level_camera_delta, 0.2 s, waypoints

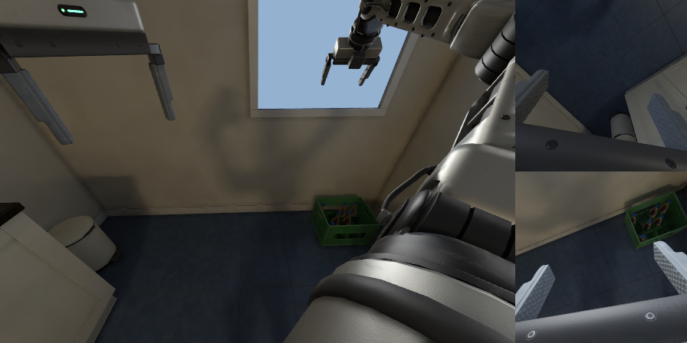R 280 92 636, 7 83 55, 99 -1 -12, 110. L -182 81 228, 0 100 0, -75 0 -67, 110. Base. Camera 1330, 0 59 81, 100 0 0

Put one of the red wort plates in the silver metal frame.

R500500500500500500500 L500500500 B485500500
